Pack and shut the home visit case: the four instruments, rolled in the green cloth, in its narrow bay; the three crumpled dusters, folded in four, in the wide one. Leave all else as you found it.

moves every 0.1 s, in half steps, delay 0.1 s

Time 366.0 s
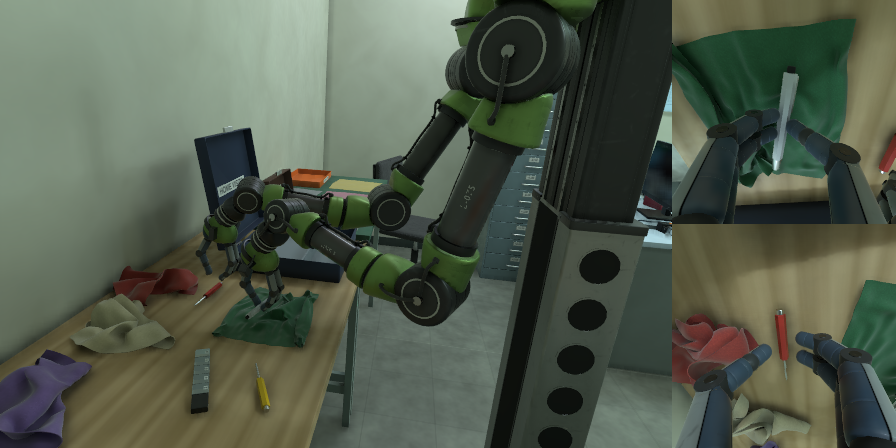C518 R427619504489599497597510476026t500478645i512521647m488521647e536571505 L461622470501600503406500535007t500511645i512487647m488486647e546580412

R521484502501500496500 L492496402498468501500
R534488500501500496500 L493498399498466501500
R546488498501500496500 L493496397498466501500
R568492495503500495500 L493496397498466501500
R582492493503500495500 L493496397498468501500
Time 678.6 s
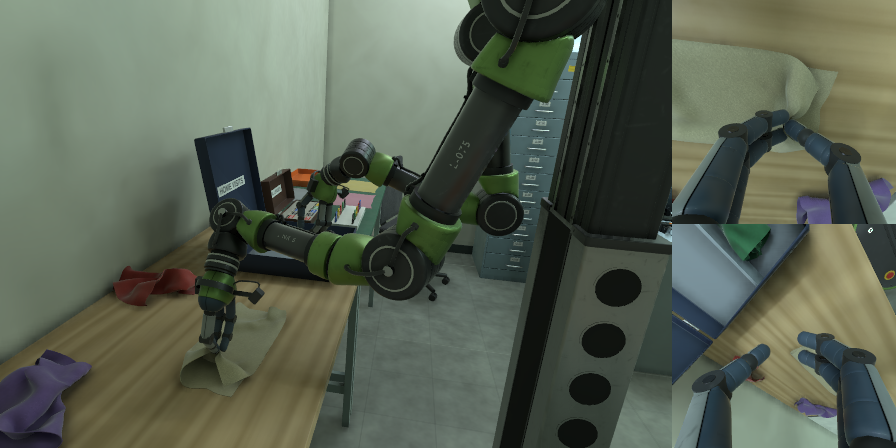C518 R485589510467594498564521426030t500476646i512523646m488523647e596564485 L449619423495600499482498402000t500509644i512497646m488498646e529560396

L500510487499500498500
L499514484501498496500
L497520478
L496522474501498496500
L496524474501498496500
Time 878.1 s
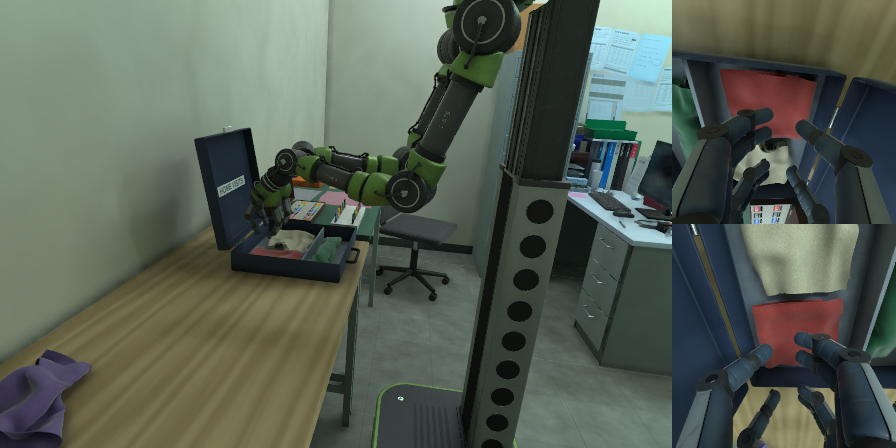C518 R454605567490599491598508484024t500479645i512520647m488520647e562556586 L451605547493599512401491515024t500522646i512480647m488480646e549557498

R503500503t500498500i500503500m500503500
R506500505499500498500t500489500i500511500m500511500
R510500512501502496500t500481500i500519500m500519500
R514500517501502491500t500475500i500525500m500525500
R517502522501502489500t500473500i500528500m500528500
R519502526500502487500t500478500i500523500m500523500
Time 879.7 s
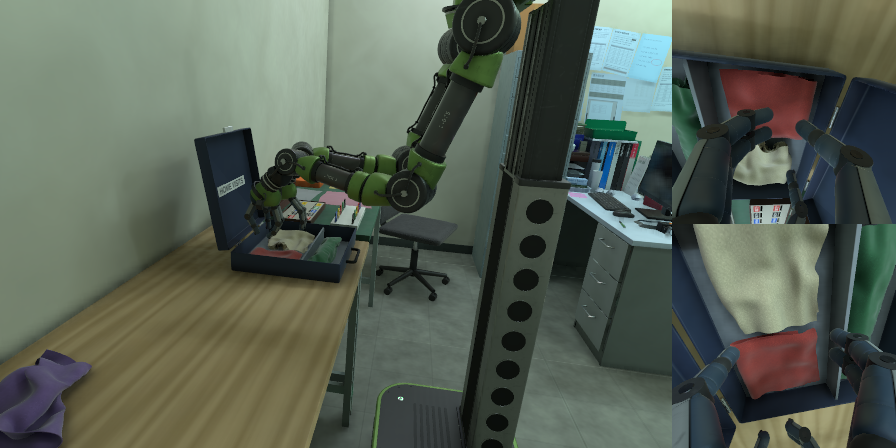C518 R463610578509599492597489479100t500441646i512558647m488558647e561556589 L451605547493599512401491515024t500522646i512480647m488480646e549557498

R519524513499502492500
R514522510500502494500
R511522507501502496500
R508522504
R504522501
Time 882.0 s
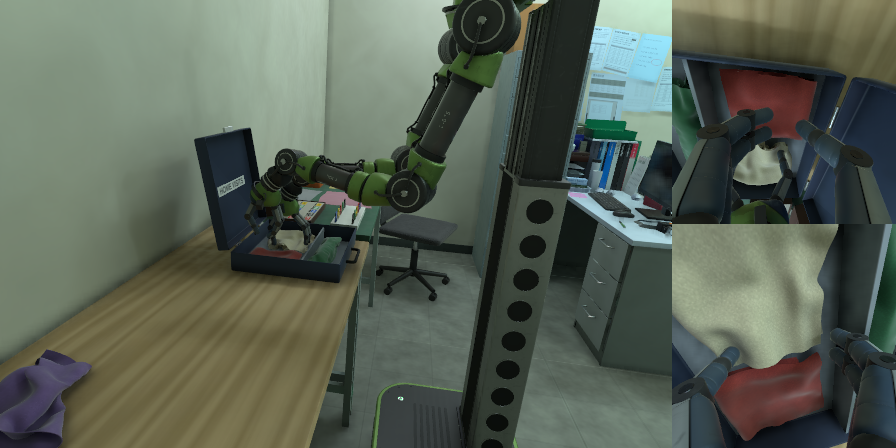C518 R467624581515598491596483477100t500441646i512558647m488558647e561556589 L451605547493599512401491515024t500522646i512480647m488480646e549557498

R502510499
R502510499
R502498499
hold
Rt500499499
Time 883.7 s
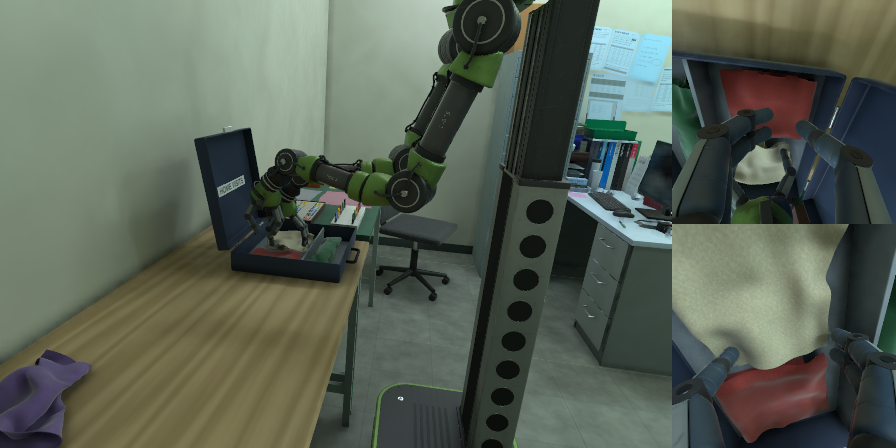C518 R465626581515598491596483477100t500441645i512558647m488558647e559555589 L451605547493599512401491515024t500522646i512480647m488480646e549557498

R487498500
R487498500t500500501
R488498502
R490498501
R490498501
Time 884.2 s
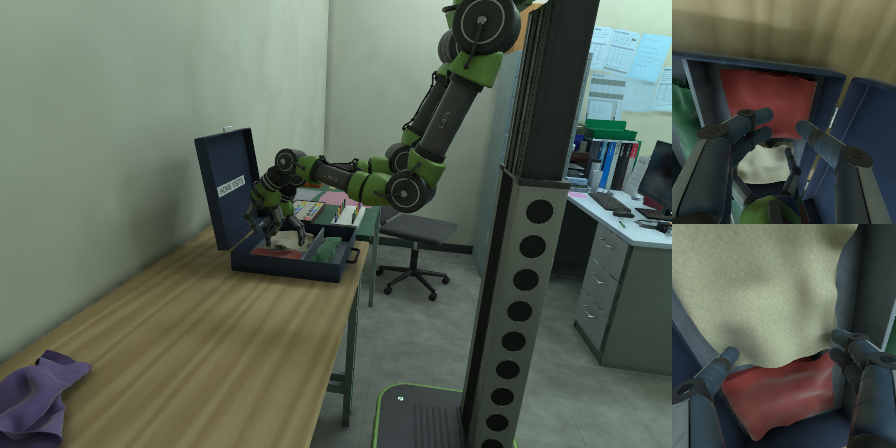C518 R462626581515598491596483477100t500441646i512558647m488558647e556554589 L450605547493599512401491515024t500522646i512480647m488480646e549557498

R492498501t500500499
R494498500
hold
hold
R500498500
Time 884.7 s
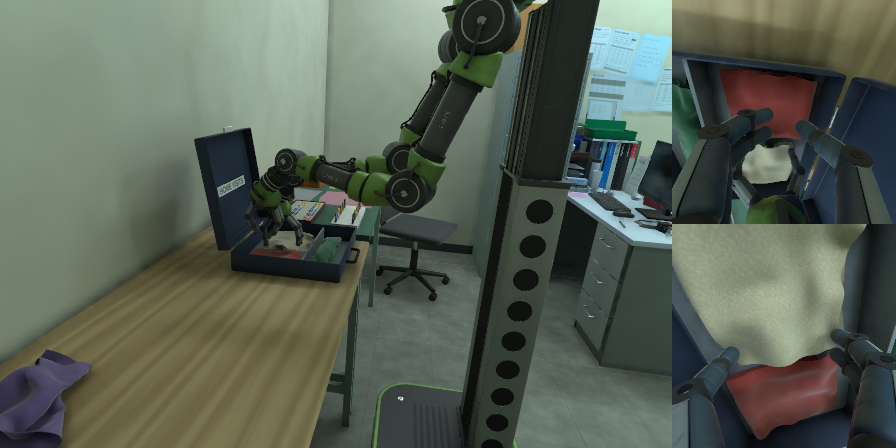C518 R460626581515598491596483477100t500441645i512558647m488558647e554553589 L451605547493599512401491515024t500522646i512480647m488480646e549557498

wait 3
R502496499t500504500i500497500m500498500
R504494499t500512500i500489500m500490500
R504488499t500513500i500488500m500489500
R506480498t500511500i500488500m500489500
R508470498i500495500m500496500
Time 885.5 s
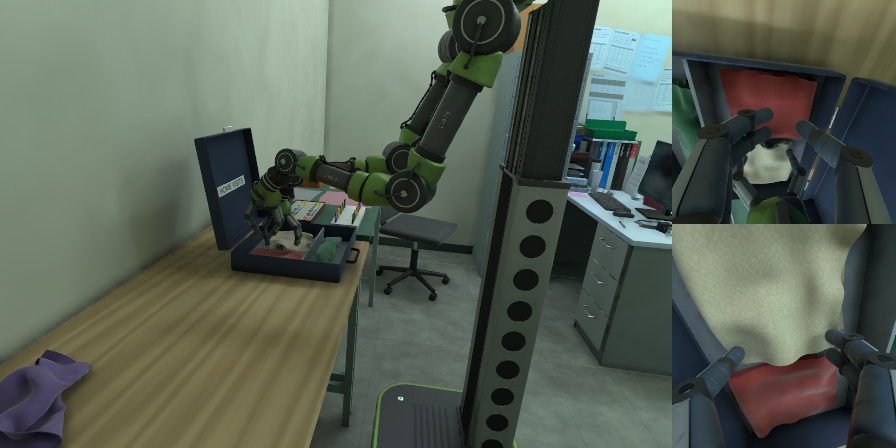C518 R460625581515598491596483477083t500450645i512550647m488551647e554553589 L451605547493599512401491515024t500522646i512480647m488480646e549557498

R511462496501500504500i500496500m500496500
R517452495501500508500t500503500m500499500
R523444493502500512500t500508500i500494500m500495500
R529436491503500516500t500502500i500499500m500499500
R531432490505500517500t500499500m500498500
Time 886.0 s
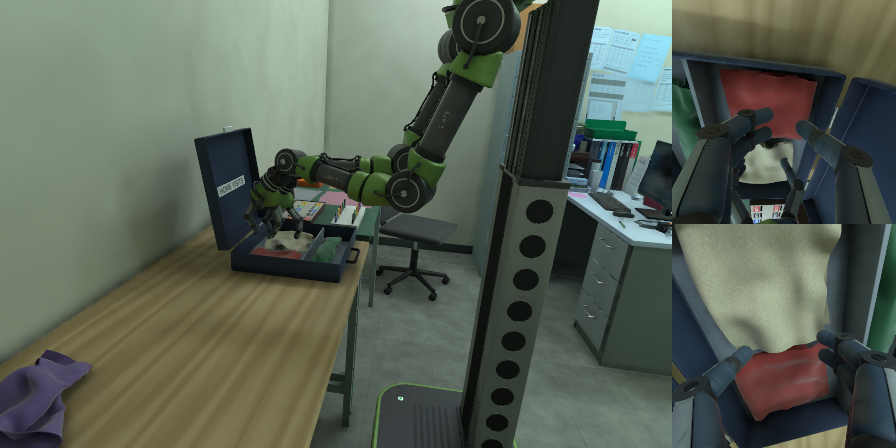C518 R462617580511599492596487477070t500457645i512543646m488545647e559555589 L450605547493599512401491515024t500522646i512480647m488480646e549557498

R533430492505502517500i500502500
R531430492505502517500
R529434493505504517500
R523442495507504515500
R520454496506504513500
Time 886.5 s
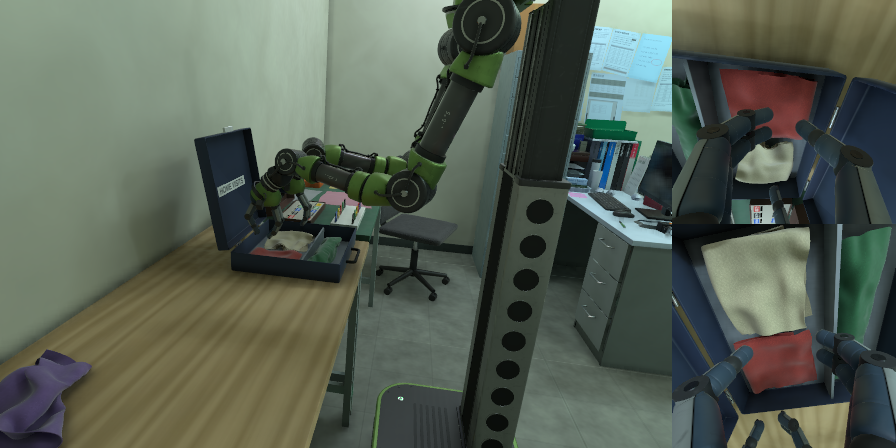C518 R467604579499600495597500476069t500457645i512543646m488544647e570559589 L451605547493599512401491515024t500522646i512480647m488480646e549557498

R513468496
R510482499
R504490499501502502500
hold
R502498499
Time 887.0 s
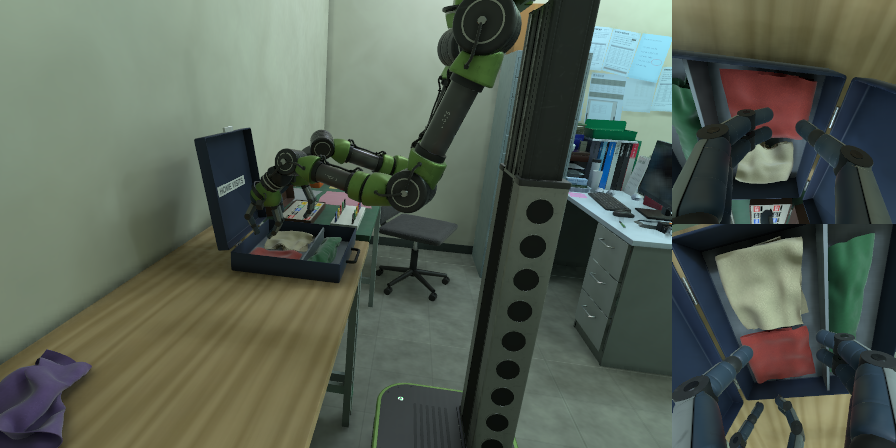C518 R470597578493600498596506474069t500457645i512543646m488544647e574560589 L451605547493599512401491515024t500522646i512480647m488480646e549557498

hold
hold
B500502500
B500508500
B500518500
B500528500
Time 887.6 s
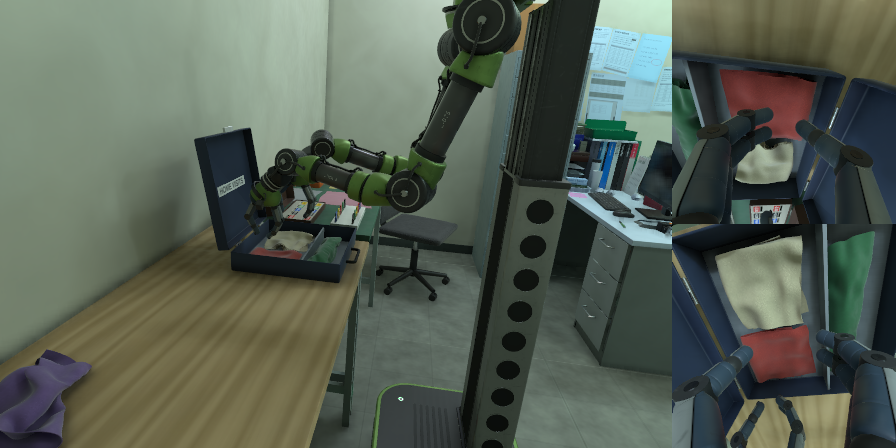C518 R470597578493600498596506473069t500457645i512543646m488544647e574560588 L450605546493599511401491515024t500522646i512480647m488480646e548557497

B500537500
B500546500
B500554499
B500560499
B500564499
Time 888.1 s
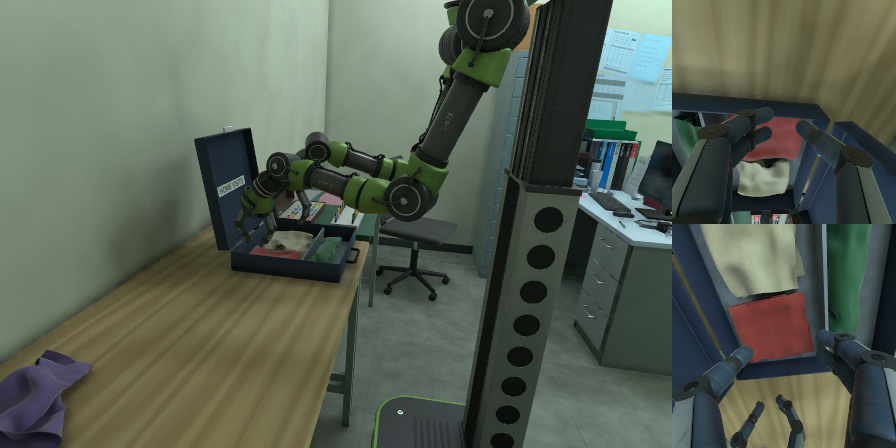C518 R466597558493600498596506473069t500457645i512543646m488544647e571560568 L447605526493599512401491515024t500522646i512480647m488480646e545557477

B500567500
B500570500
B500572500
B500572499
B499569499
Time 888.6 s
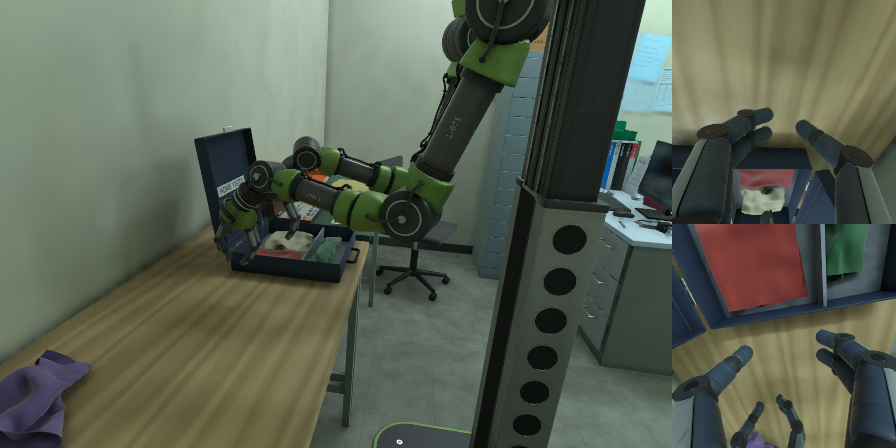C518 R461597524493600498596506473069t500457645i512543646m488544647e566560534 L442605493493599512401491515024t500522646i512480647m488480646e539557443

B499566499
B500562500
B500556500
B500549500
B500541499
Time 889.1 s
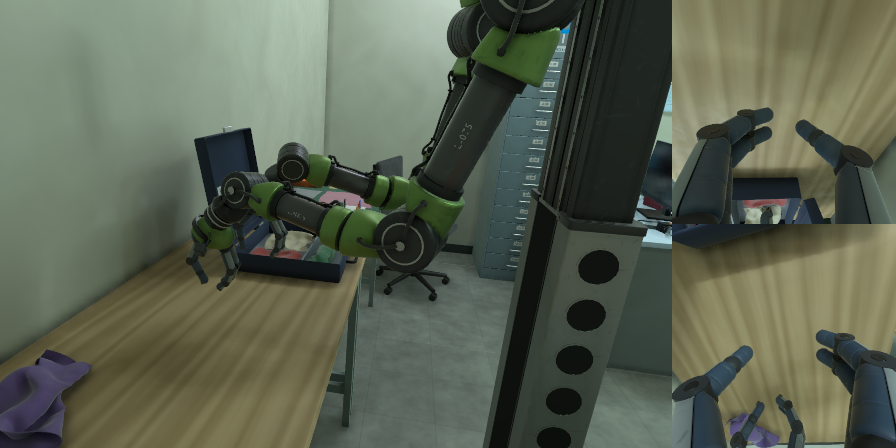C518 R456597491493600498596506473069t500457645i512543646m488544647e560560502 L436605460493599512401491515024t500522646i512480647m488480646e534557411

B500532499
B500522500
B500513500
hold
hold
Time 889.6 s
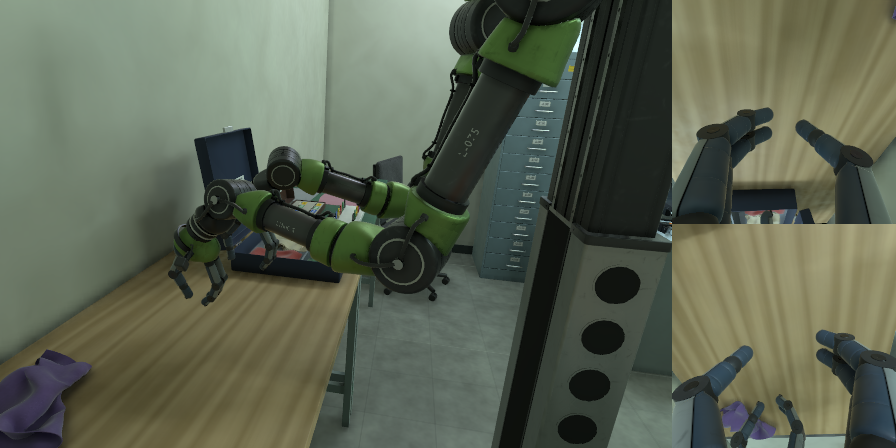C518 R453597477493600498596506473069t500457645i512543646m488544647e558560487 L434605445493599512402491515024t500522646i512480647m488480646e531557396

hold
hold
hold
hold
L499498490500496500500t500506500i500494500m500494501
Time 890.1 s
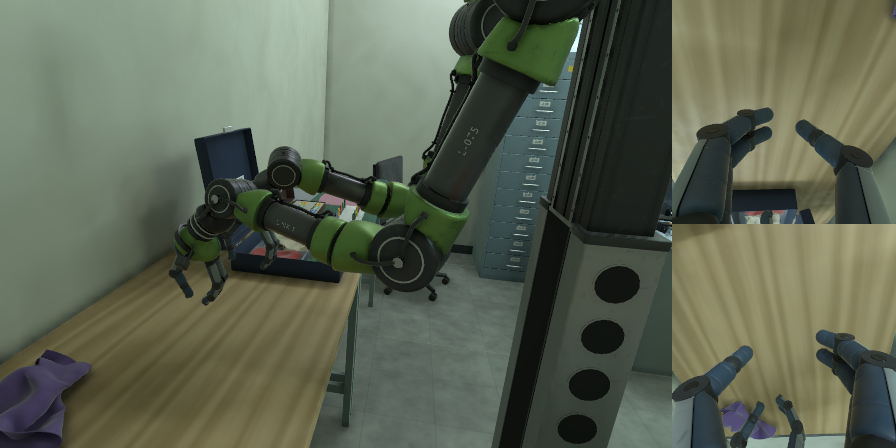C518 R453597477493600498596506473069t500457645i512543646m488544647e558560487 L434605446493599512402491515024t500522646i512480647m488480646e531557396

L495496483501492502500
L489492464501484502500t500505500m500495500
L481490445501476504500
L474488426503466503500
L468486414503460503500
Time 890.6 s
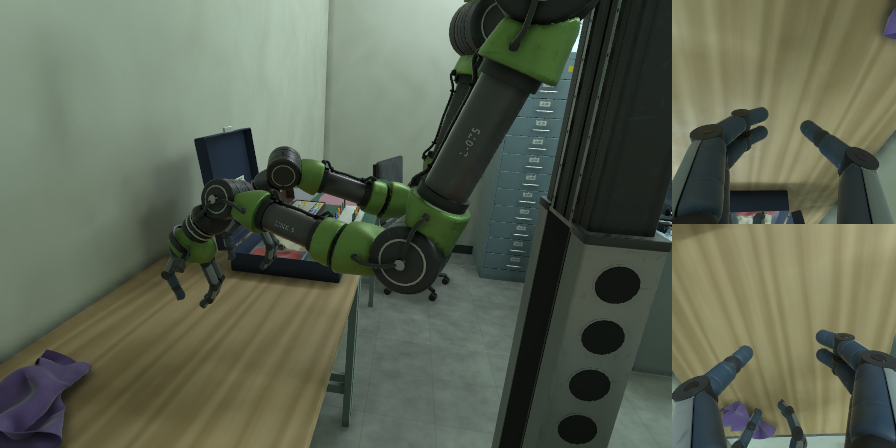C518 R453597477493600498596506473069t500457645i512543646m488544647e558560487 L432604441491599512401490508035t500527646i512474647m488475647e532557395

L467484408504458505500
L465484404502456506500
L466486406502456506500
L467488408502456506500
L468492412504456505500
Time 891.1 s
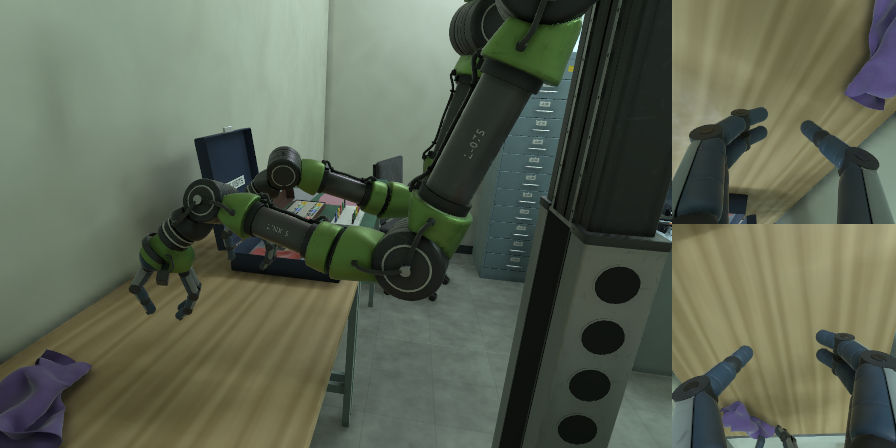C518 R453597477493600498596506473069t500457645i512543646m488544647e558560487 L425601423485598511403488479036t500527646i512474647m488474646e531557391

L468496414504456505500
L472500419506456505500
L473504422506456505500
L476506424506456505500
L474506424506458505500
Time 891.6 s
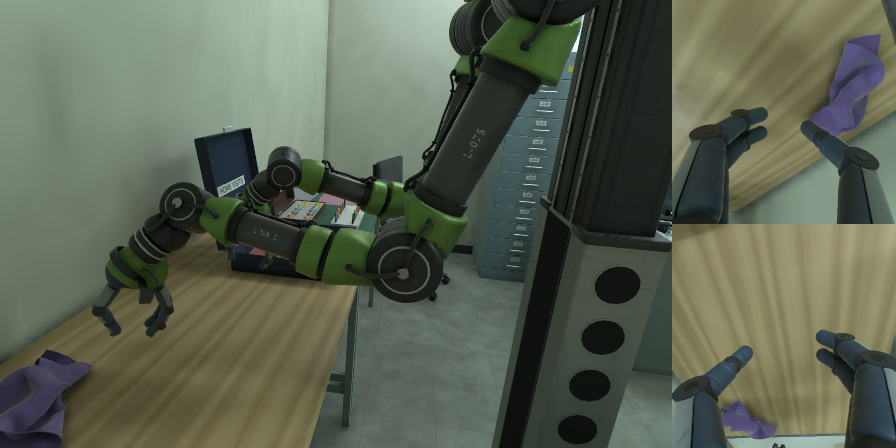C518 R453597477493600498596506473069t500457645i512543646m488544647e558560487 L418601406479597509414486450036t500527646i512474647m488474646e529556389

L476504430506460506500
L478504438506464506500
L485504454504472505500
L492502467501482504500
L496500482501490502500
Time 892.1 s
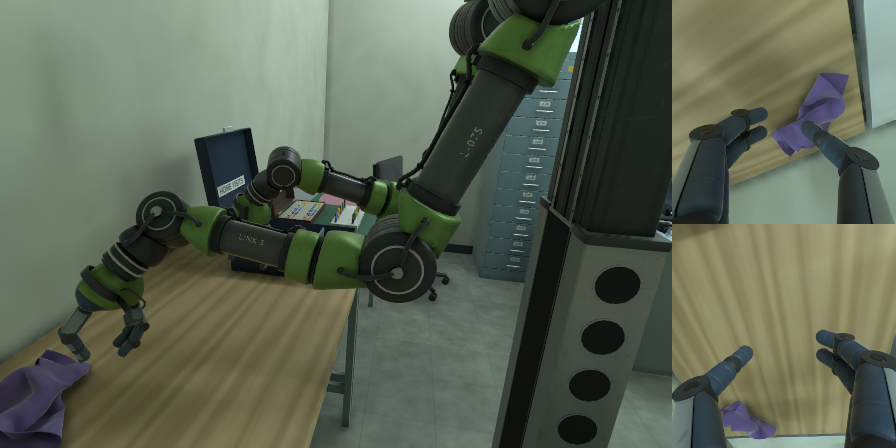C518 R453597477493600498596506473069t500457645i512543646m488544647e558560487 L413602392474596507431486429036t500527646i512474647m488474646e525555387

L499498492
hold
hold
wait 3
L501498504
hold
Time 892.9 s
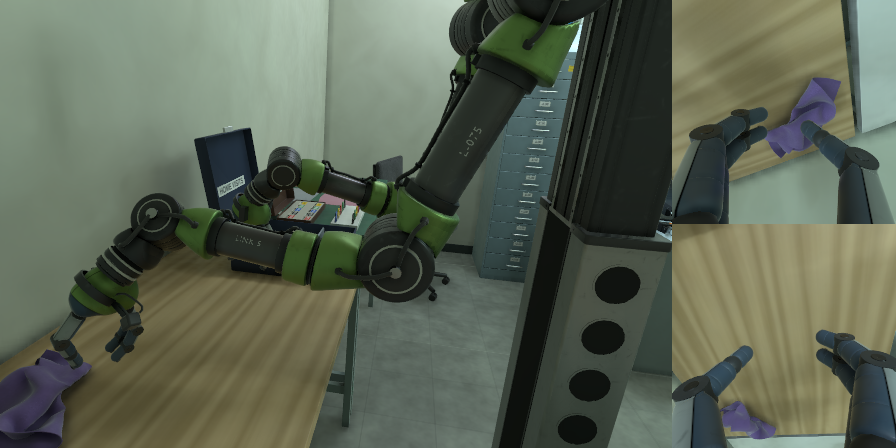C518 R453597477493600498596506473069t500457645i512543646m488544647e558560487 L412602390473596506435486426036t500527646i512474647m488474646e524555387

hold
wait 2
L499498504503498501500t500499500i500501500m500501500
L495498510503496503500
L484498522508490506500
L475498535511486509500
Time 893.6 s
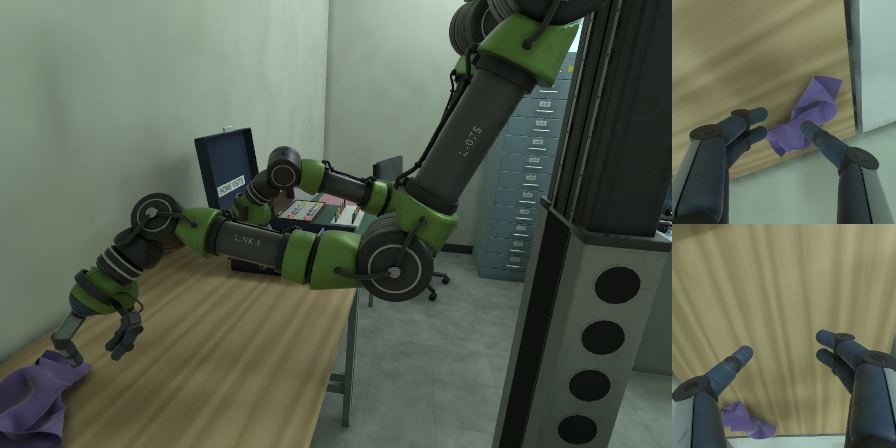C518 R453597477493600498596506473069t500457645i512543646m488544647e558560487 L411602391472596507435487425035t500527646i512474647m488475646e524555387

L466498546516480512500
L461500554519476513500
L457500558519474515500
L458504559520474517500
L458506559518474517500
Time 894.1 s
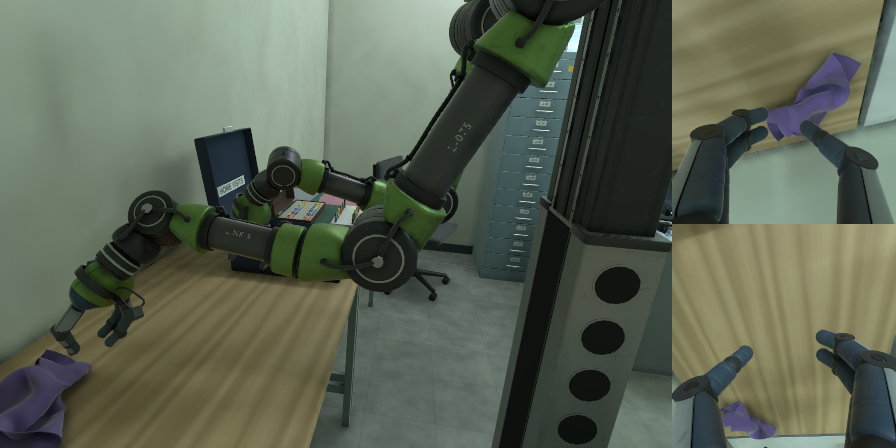C518 R453597477493600498596506473069t500457645i512543646m488544647e558560487 L403603401463592513448491415034t500526646i512475647m488475646e518552391

L458510559518474517500
L458514559517474515500
L457516558516474516500
L461516554513476515500
L465514549511480513500
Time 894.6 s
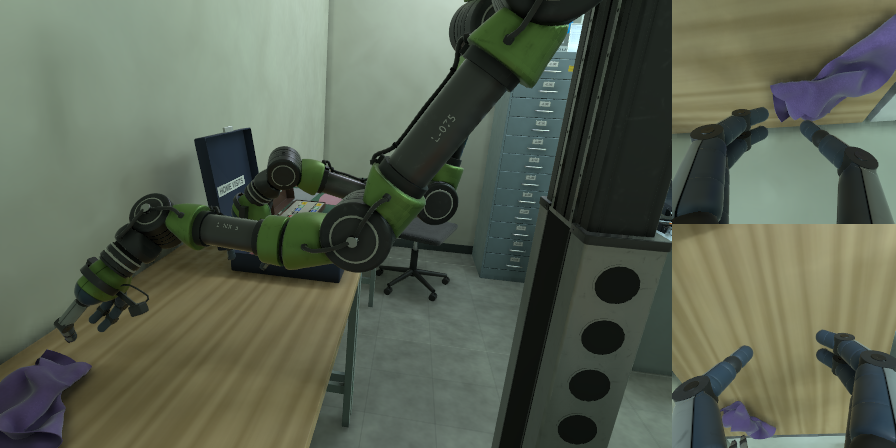C518 R453597477493600498596506473069t500457645i512543646m488544647e558560487 L395605411451586516464496407034t500526646i512475647m488475646e511548395

L474510538510484512500
L483506526507488508500
hold
hold
hold
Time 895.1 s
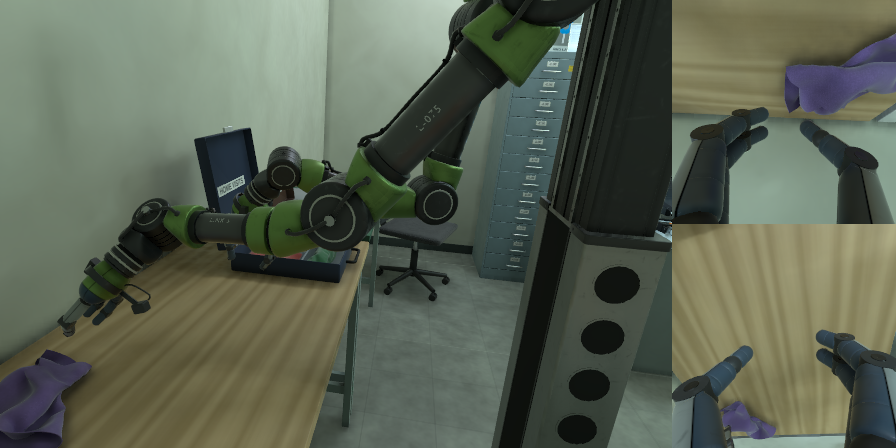C518 R453597477493600498596506473069t500457645i512543646m488544647e558560487 L389607419443581515475500403034t500526646i512475647m488475646e505543400

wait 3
Re496506499 Le498506501
Re494514500 Le500516500
R502496499e491522499 Le502526499
Re489528499 L502496499e502534499
Re487534498 Le504540499
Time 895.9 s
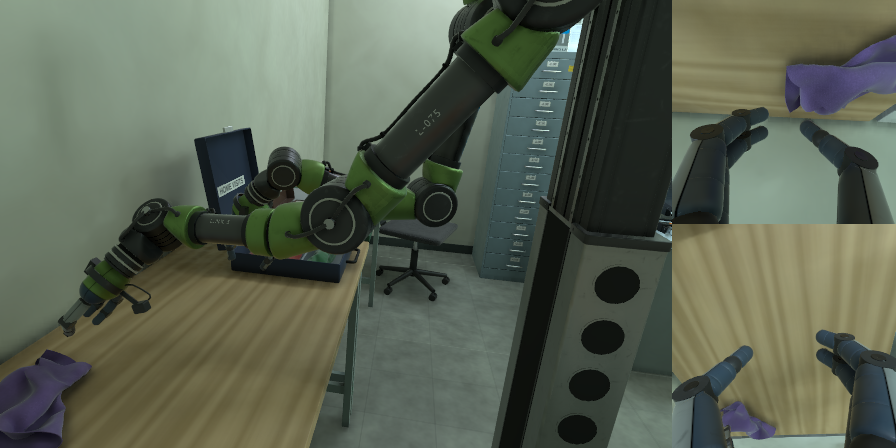C518 R453597477493600498596506473069t500457645i512543646m488544647e558561487 L389607419443581515475500403034t500526646i512475647m488475646e506545400

Re485540499 Le502544499
Re482544497 Le502550499
Re480546498 Le502552499
Re480548496 Le500554500
Re478548497 Le498554501
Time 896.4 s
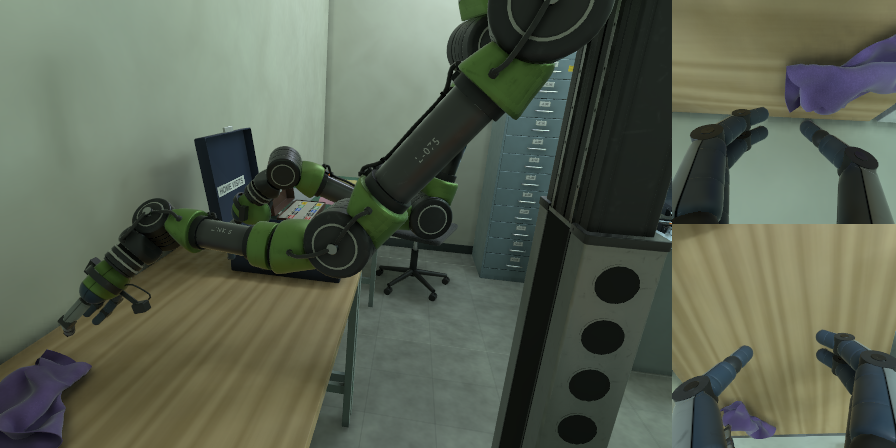C518 R453597477493600498596507473069t500457645i512543646m488544647e555571487 L389607419443581515475500403034t500526646i512475647m488475646e507557399

Re476548497 Le498554501
Re475548495 Le496552501
Re473548496 Le494552502
Re473548496 Le494552502
Re472548496 Le492550502
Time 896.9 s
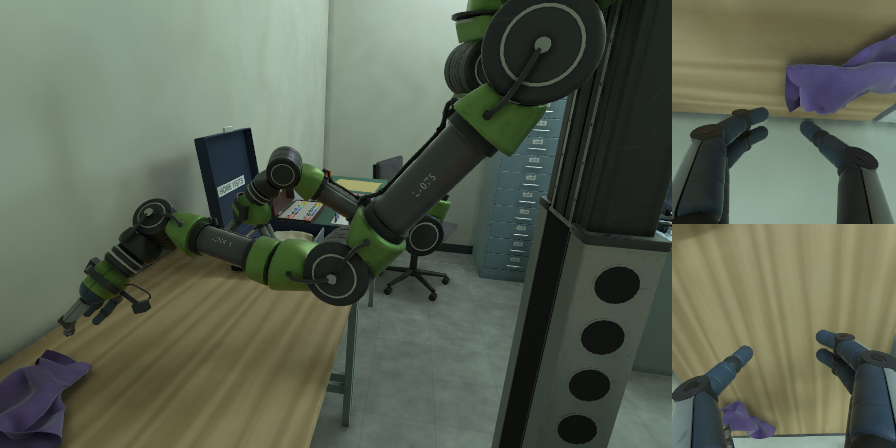C518 R453597477493600498596507473069t500457645i512543646m488544647e552579486 L389607419443581515475500403034t500526646i512475647m488475646e507566399

Re473544496 Le492546502
Re473538496 Le492540502
R502500499e478532497 L503500501e492532502
Re482526497 Le492526502
hold
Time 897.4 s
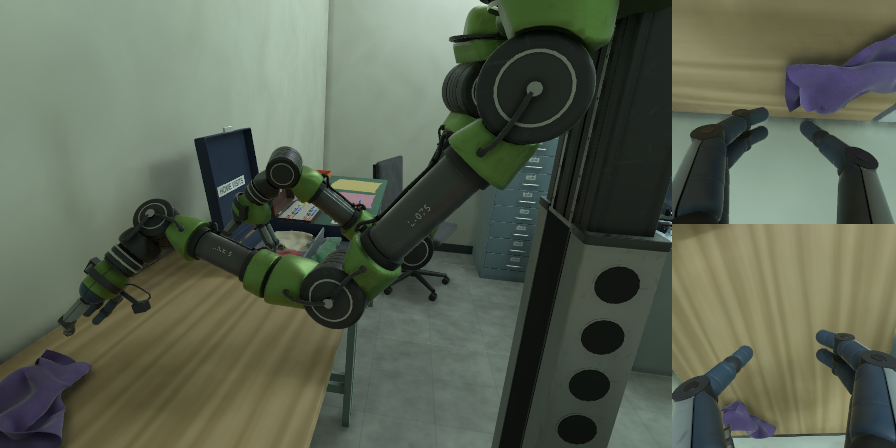C518 R453597477493600498596506473069t500457645i512543646m488544647e547588485 L389607419443581515475500403034t500526646i512475647m488475646e506575400

Re489512499 Le494512502
hold
hold
R503500501
hold
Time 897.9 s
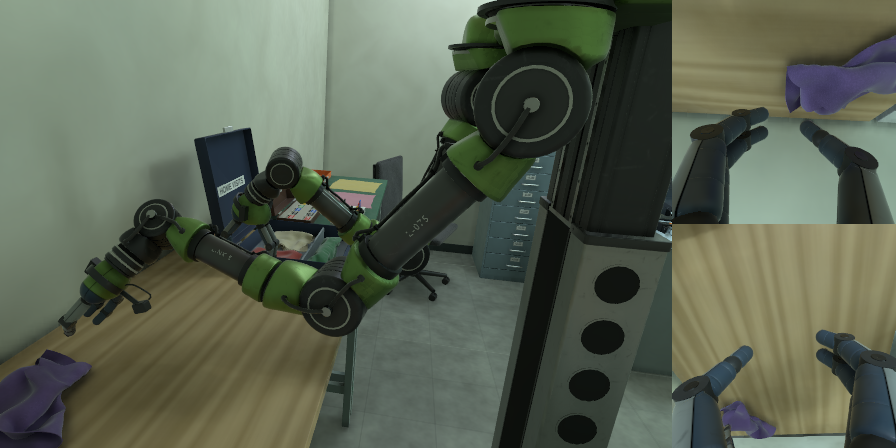C518 R453597477493600498596507473069t500457645i512543646m488544647e545591485 L389607419443581515475500403034t500526646i512475647m488475646e506578400

hold
L497502499501498502500t500494500i500506500m500504500
L492504501
L479508500502494506500m500505500
L469512501501492508500t500497500i500504500m500504500
L459518503502488512500t500494498i500505498m500504499
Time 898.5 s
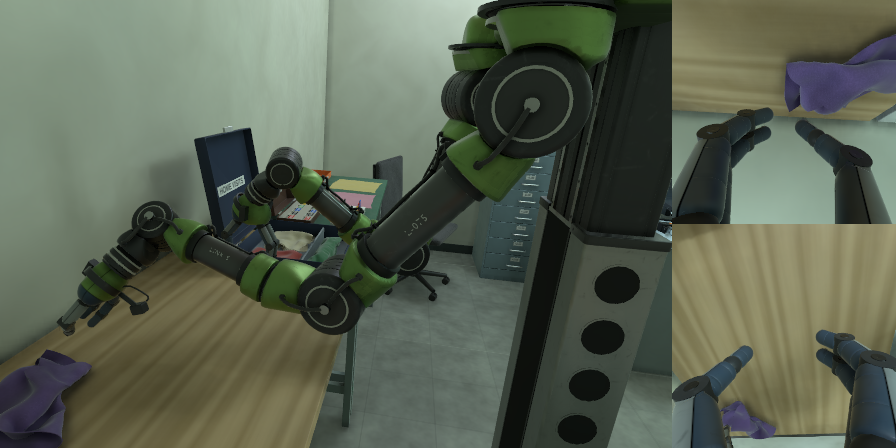C518 R453597477493600498596506473069t500457645i512543646m488544647e545591485 L387608419442580514477500403024t500521646i512480647m488479646e505578400

L453520504502486512500t500499500i500501500m500502500
L453522504502486512500
L458520505502486512500
L465522503501488510500
L471522503501490508500
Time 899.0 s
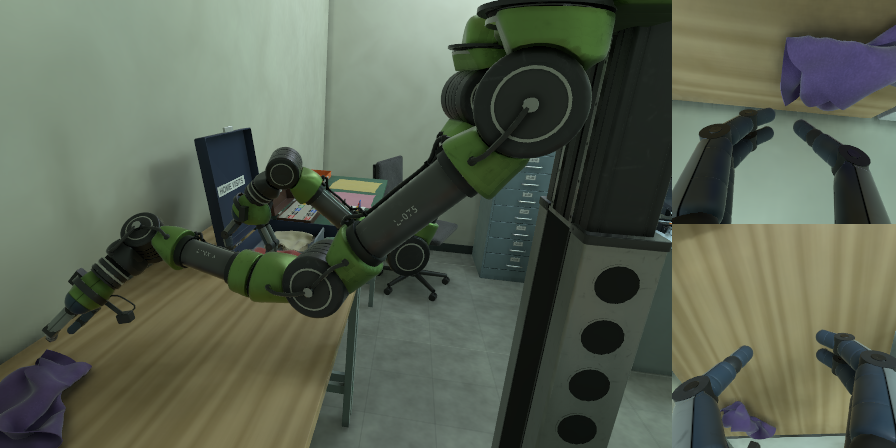C518 R453597477493600498596506473069t500457645i512543646m488544647e545591485 L377613420434575509486500401020t500519646i512482647m488482646e499572403

L475520502501494508500
L480520502502494506500
L484518501502496506500
L485516500501496504500
L489512499
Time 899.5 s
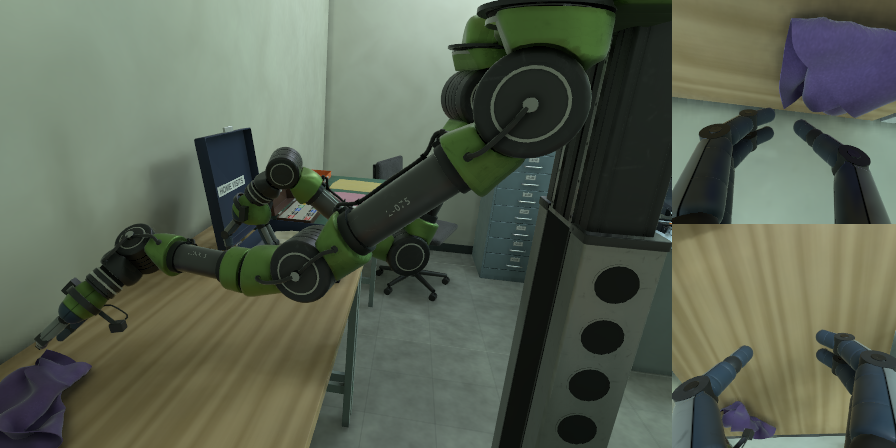C518 R453597477493600498596506473069t500457645i512543646m488544647e545591485 L372617420431572506491500400020t500519646i512482647m488482646e494567405

L494508500499498503500
hold
L500500500
hold
hold
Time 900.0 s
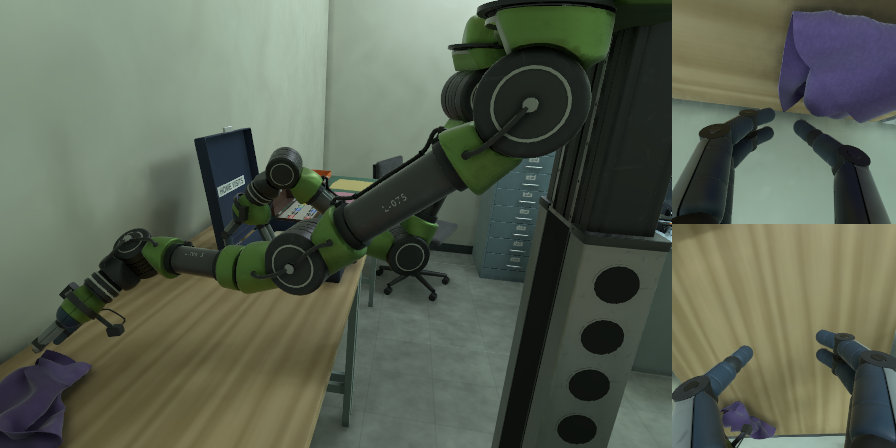C518 R453597477493600498596506473069t500457645i512543646m488544647e545591485 L371619420430571505492500400020t500519646i512482647m488482646e492564406

hold
hold
hold
L504498499
hold
hold
L504498499
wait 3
L502502499
L502506499
L502510499
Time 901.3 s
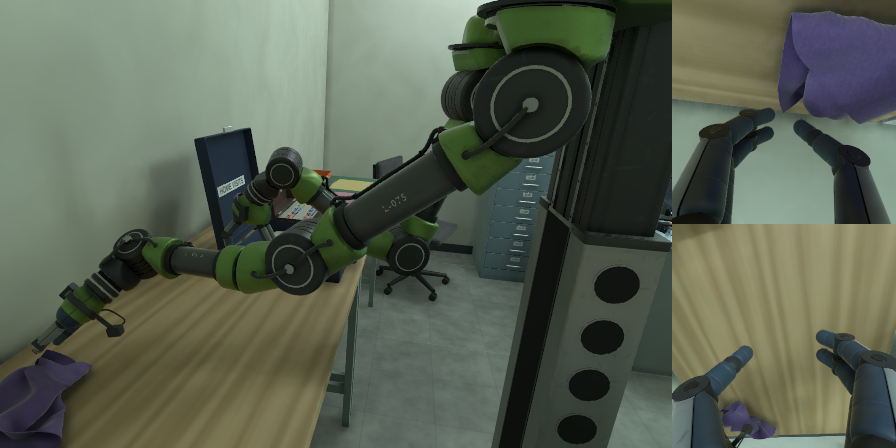C518 R453597477493600498596506473069t500457645i512543646m488544647e545591485 L371619420430571505492500400020t500519646i512482647m488482646e492564406

L504514499
L504516499
L504518501
L504518501
L504518501
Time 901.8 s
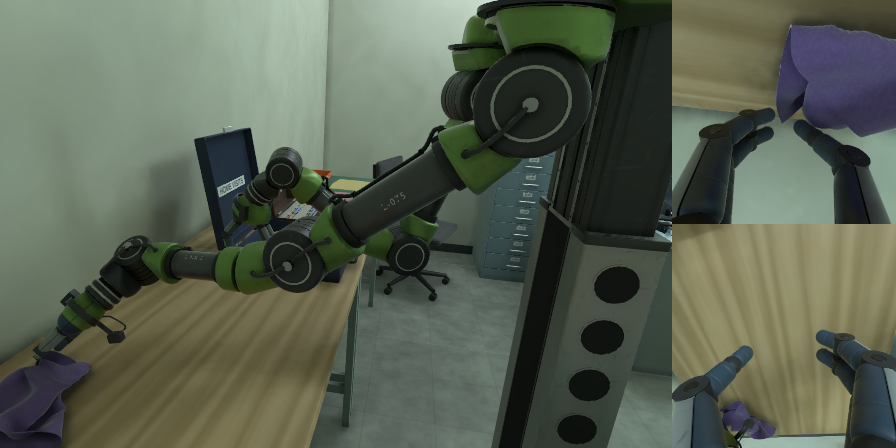C518 R453597477493600498596506473069t500457645i512543646m488544647e545591485 L371623420430571505492499400020t500519646i512482647m488482646e491563406

L502518499
L502516499
L502514499
L504512499
L504508499
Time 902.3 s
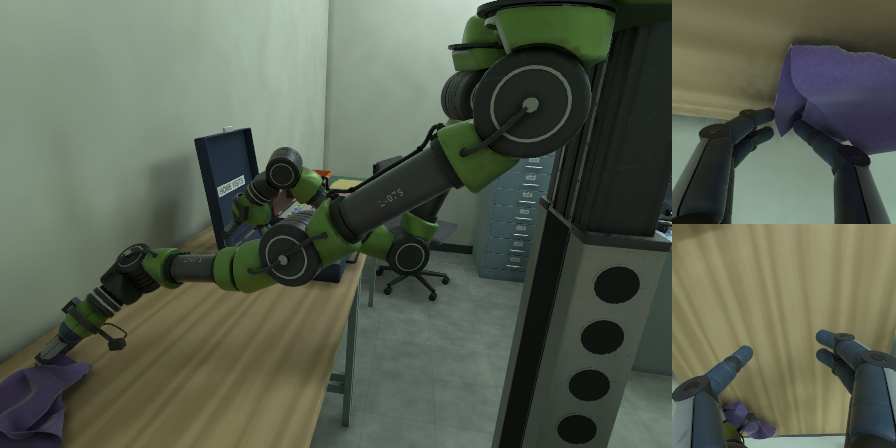C518 R453597477493600498596506473069t500457645i512543646m488544647e545591485 L371627420430571505492499400020t500519646i512482647m488482646e489561407

hold
hold
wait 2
Lt500495500i500505500m500504500
hold
Lt500495500i500506500m500504500
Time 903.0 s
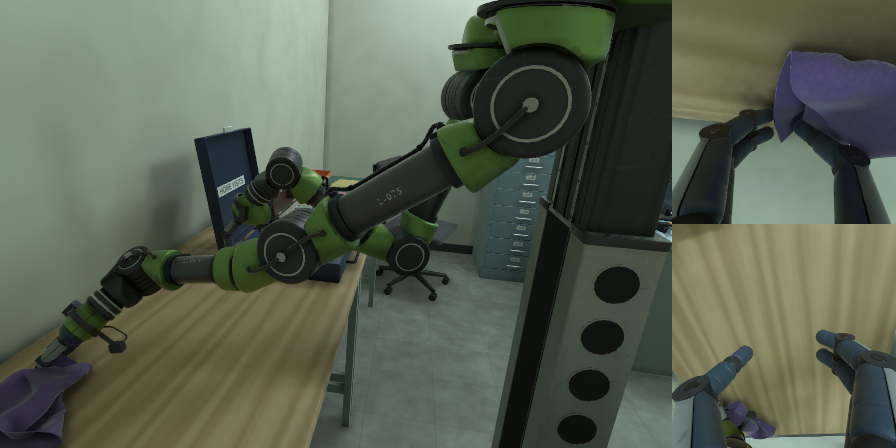C518 R453597477493600498596506473069t500457645i512543646m488544647e545591485 L371628420430571505492500400019t500519646i512482647m488482646e489560407

Lt500495500i500506500m500505500
Lt500495500i500506500
Lt500495500i500506500m500504500
Lt500495500i500506500m500505500
Lt500495500i500506500
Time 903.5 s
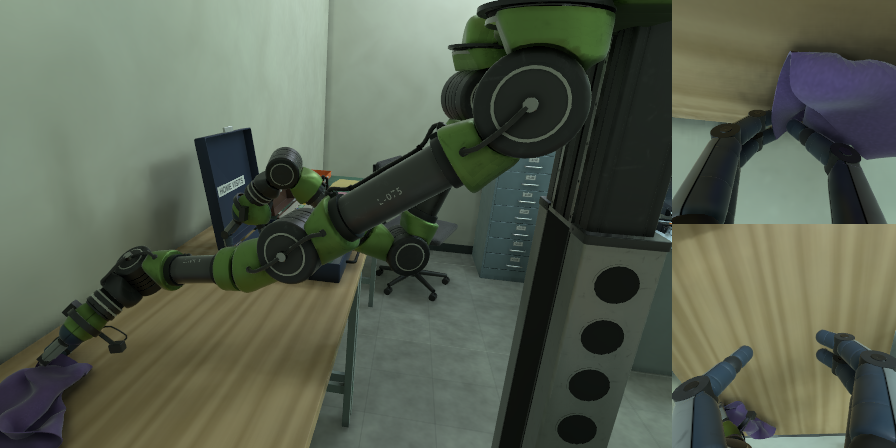C518 R453597477493600498596506473069t500457645i512543646m488544647e545591485 L371628420430571505492500400003t500511646i512491647m488489646e489560407

Lt500495500i500506500m500505500
Lt500494500i500506500m500505500
Lt500494499i500505499m500505500
Lt500494499m500506500
Lt500497498m500507499
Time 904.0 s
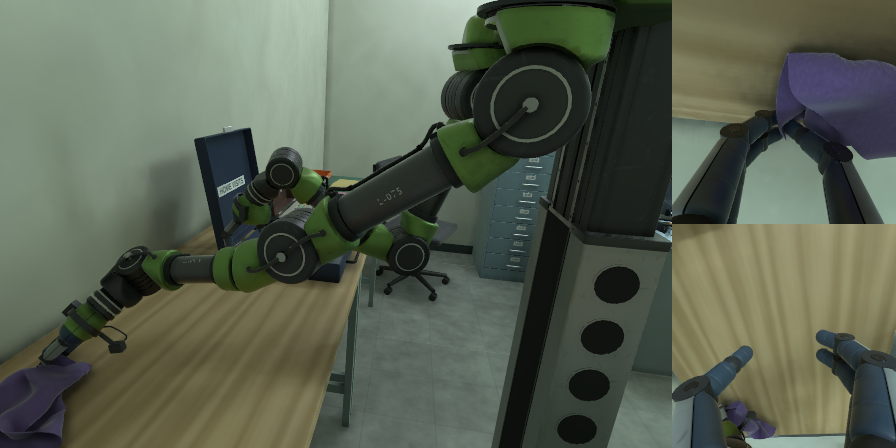C518 R453597477493600498596506473069t500457645i512543646m488544647e545591485 L371628420430571505492500400000t500507647i512495649m488493647e489560407

Lt500485493i500513494m500510495
Lt500474484i500522488m500519489
Lt500466477i500528483m500525484
Lm500524485
Lm500523486
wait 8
L504494501
L506492500
L506488500
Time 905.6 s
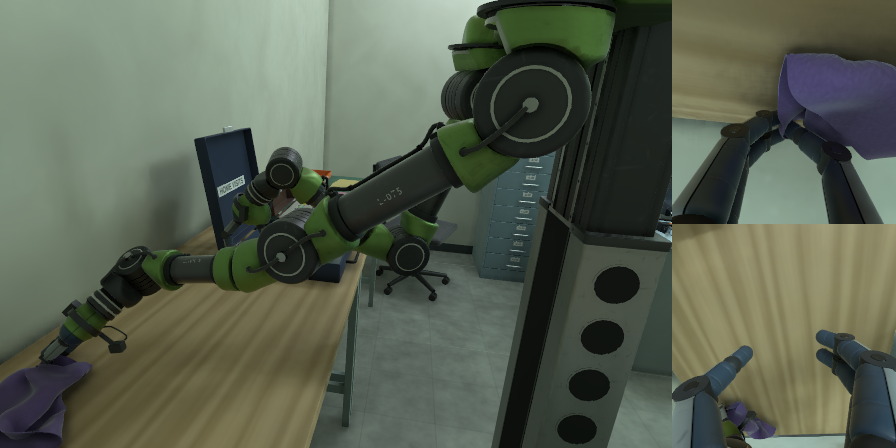C518 R453597477493600498596506473069t500457645i512543646m488544647e545591485 L371628420430571505492500400000t500504646i512497648m488497646e489561407

L508484499501502502500
L508478499
L512476498500504500500
L510472499
L512472498500504500500
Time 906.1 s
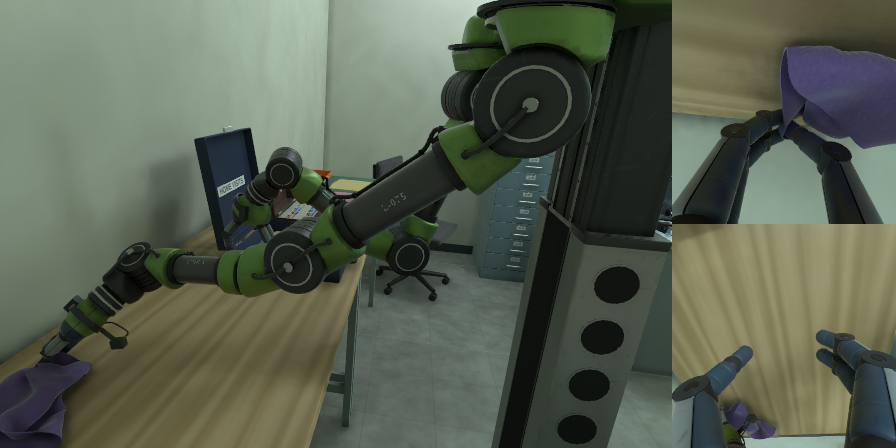C518 R453597477493600498596506473069t500457645i512543646m488544647e545591485 L371625420429570506491500400000t500504646i512497648m488497646e492564406

L515470500500504500500
L518468498498506501500
L525464500497508499500
L528462502496512499500
L530462501496512499500
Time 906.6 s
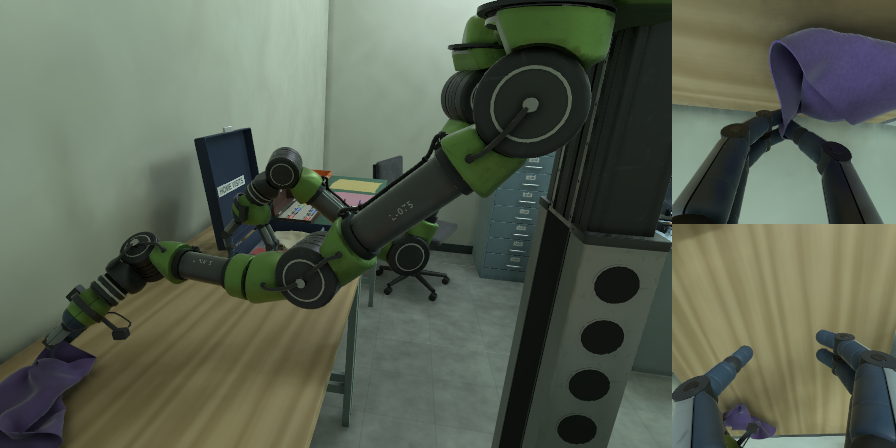C518 R453597477493600498596506473069t500457645i512543646m488544647e545591485 L374619420430571508488499401000t500504646i512497648m488497646e497570404

L528468502496510499500
L523474501497508499500
L517480501497506499500
hold
hold
